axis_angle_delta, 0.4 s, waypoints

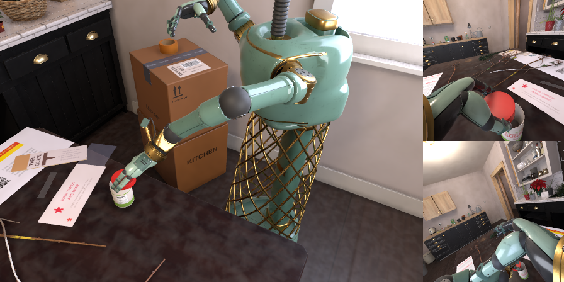R 332 86 1250, 6 94 -34, 100 -5 6, 81, tips 13 -10 103, 18 89 104, 3 90 105. L 564 170 880, 45 -40 -80, -66 -75 0, 63, tips 13 -5 105, 18 -81 107, 4 -79 105. Camera 494 819 1530, -21 -73 -65, -96 27 0

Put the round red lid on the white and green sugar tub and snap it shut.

right position: 0.0 0.0 0.0; rotation: 0.86 -0.51 -0.06 0.1
left position: 1.1 -1.3 -0.4; rotation: -0.43 -0.90 -0.01 0.5; gripper: 4.7; thumb: 0.0 -1.6 -0.1; index: -0.1 0.6 0.1; middle: 0.1 0.9 0.0
